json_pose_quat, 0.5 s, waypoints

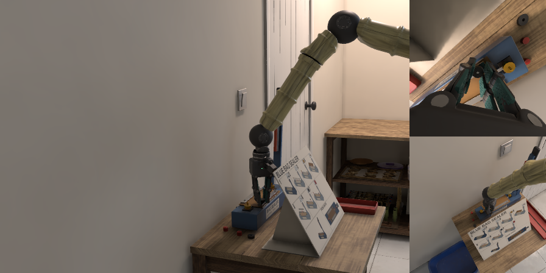R 742 -606 102, 0 0 -100, 99 -12 0, 20. Base. Camera 1432 1054 691, -27 -94 -19, -96 28 -3
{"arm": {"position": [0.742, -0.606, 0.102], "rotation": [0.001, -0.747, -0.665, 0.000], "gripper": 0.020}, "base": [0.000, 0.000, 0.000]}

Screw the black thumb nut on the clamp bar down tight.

{"arm": {"position": [0.742, -0.605, 0.102], "rotation": [-0.001, -0.981, -0.193, 0.002], "gripper": 0.016}}
